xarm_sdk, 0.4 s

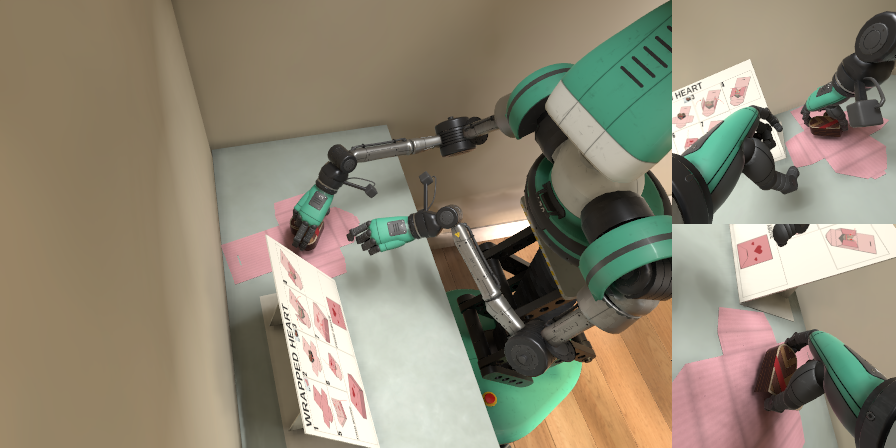R 591 -204 40, 26 -8 -96, 59 80 10, 81, tips 15 -1 125, 24 96 125, 6 94 126, -10 43 56, -22 42 51. L 465 -106 124, 40 -29 -87, -92 -14 -37, 41, tips 15 -8 117, 15 -85 118, 6 -44 75, -10 -40 66, -21 -39 59. Base. Camera 667 625 1263, -10 -56 -82, -99 17 0
right.set_servo_cartesian([591.3, -204.0, 39.7, 174.3, 14.8, 142.2])
right.set_gripper_position(720)
right.move_thumb(14.8, -1.5, 125.0)
right.move_index(24.1, 95.7, 125.2)
right.move_middle(5.9, 94.1, 125.8)
right.move_ring(-10.4, 42.7, 56.2)
right.move_little(-22.0, 41.7, 50.8)
left.set_servo_cartesian([465.5, -106.5, 123.8, -157.0, -18.7, -89.2])
left.set_gripper_position(366)
left.move_thumb(15.2, -8.3, 116.7)
left.move_index(15.4, -85.5, 118.2)
left.move_middle(5.8, -43.7, 74.7)
left.move_ring(-10.0, -40.1, 66.5)
left.move_little(-21.4, -38.7, 59.3)
base.move(0.0, 0.0, 0.0)

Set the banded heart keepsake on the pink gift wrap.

right.set_servo_cartesian([591.9, -206.0, 29.0, 174.7, 15.0, 142.8])
right.set_gripper_position(587)
right.move_thumb(15.6, 18.5, 126.0)
right.move_index(23.0, 80.9, 126.2)
right.move_middle(6.5, 87.9, 125.7)
right.move_ring(-10.5, 43.0, 56.1)
right.move_little(-21.4, 41.3, 51.6)
left.set_servo_cartesian([465.4, -106.4, 123.9, -157.1, -18.6, -89.2])
left.move_thumb(14.8, -8.4, 116.9)
left.move_middle(5.8, -43.7, 74.1)
left.move_ring(-10.8, -40.2, 66.1)
left.move_little(-20.9, -38.7, 60.0)
base.move(-0.1, 0.2, 0.0)
